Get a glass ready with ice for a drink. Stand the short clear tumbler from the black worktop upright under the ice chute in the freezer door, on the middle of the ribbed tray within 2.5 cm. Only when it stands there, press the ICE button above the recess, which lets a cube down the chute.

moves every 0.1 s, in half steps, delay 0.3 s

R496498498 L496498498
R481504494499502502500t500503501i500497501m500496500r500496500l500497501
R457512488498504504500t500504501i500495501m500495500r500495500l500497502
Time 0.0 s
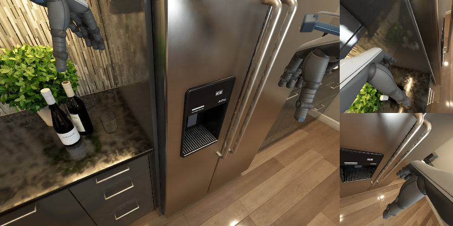C541 R590564345500600500528500596136t521485675i530648677m506649678r482650673l460647646e614562226 L442545368500600499472499404136t521516675i530352677m506351678r482350673l460353646e325517342

R430524480498508505500t500505501m500495500r500495500
R410532476497510507500t500504501i500496500m500495500r500496500
R397538475496512509500t500505501i500498500m500499500l500498501
R395538476495512511500t500513502i500494501m500497500l500497501
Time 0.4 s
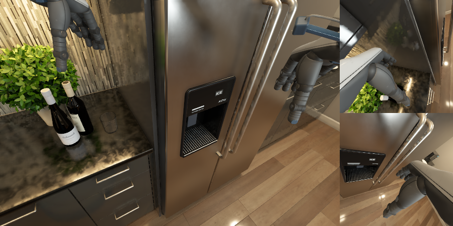C541 R582566343497600499531502595134t521489676i530643678m506645678r482645673l460644647e614563226 L442545368499600499472499404136t521516675i530352677m506351678r482350673l460353646e325517342

R395538476494512513500t500502500i500499500m500499500l501500500
R395540476494512513500t500506501i500496501m500496500l500499500
R394542478495512511500t500493498i500503499m500500501l500499501
R393540480497512512500t500495499m500501500l500499501e481528548
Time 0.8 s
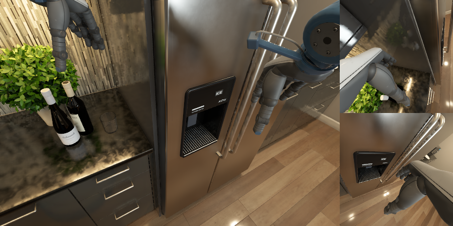C541 R564574338492600498538505592121t521498678i530639679m506642678r482642673l460641649e613566229 L442545368499600499472499404136t521516675i530352677m506351678r482350673l460353646e325517342

R392542481497512512500i500503499 L497498497
R394540482499512513500e481516548
R395544485499512513500e480510550
R396542487501512513500e477512553
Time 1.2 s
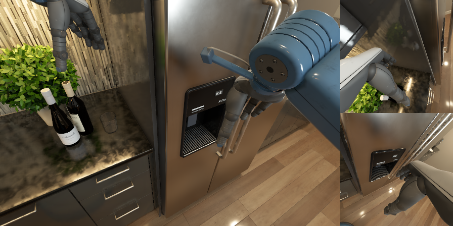C541 R543583334483599497546510588127t521493677i530641678m506641678r482642673l460641649e610572236 L442545368499600499472499404136t521516675i530352677m506351678r482350673l460353646e325516342

R395542491503514514500e476510555
R397544492503514514500e470516559
R397544496505514513500e469514561
R396546498507514514500e464520563
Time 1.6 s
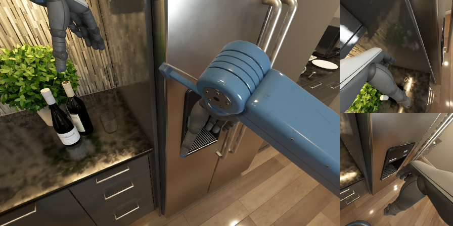C541 R521592332475597500553514584128t521492677i530641678m506642678r482642673l460641649e606575246 L442545368499600499472499404136t521516675i530352677m506351678r482350673l460353646e325516342

R397546505509514515500e455536563
R399548511511516516500e444556563
R401550516513516515500
R405550524518518514500
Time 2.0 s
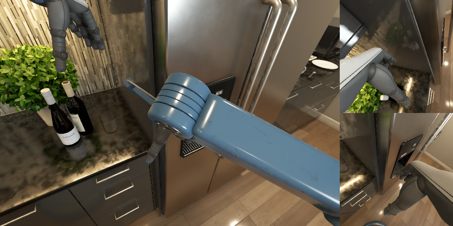C541 R500601332467594507561516578128t521492677i530641678m506642678r482642673l460641649e600578258 L442545368499600499472499404136t521516675i530352677m506351678r482350673l460353646e325516342

R408550532520518515500
R411550540522520514500e428570540
R416550546525520513500e428566534
R421552555527520514500e430564526
